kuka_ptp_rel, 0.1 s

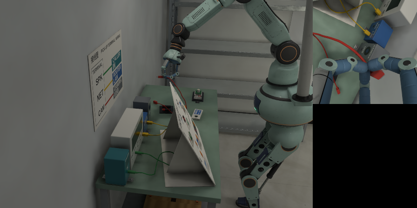R joints -6 29 96 45 40 -33, 566 183 235, 22 50 -84, 96 4 27, 0, tips 0 -3 131, 9 7 132, -8 4 131. Torso joints 297. Base. Camera 375 1609 797, 15 -89 -44, -99 -17 1

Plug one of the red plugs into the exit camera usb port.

PTP_REL {A1 -0.44, A2 2.98, A3 -1.46, A4 0.47, A5 -0.16, A6 -2.23}
SET_thumb({thumb_x 0.0, thumb_y -1.9, thumb_z 1.4})
SET_index({index_x 0.7, index_y 1.0, index_z 1.0})
SET_middle({middle_x -1.5, middle_y 0.5, middle_z 1.1})
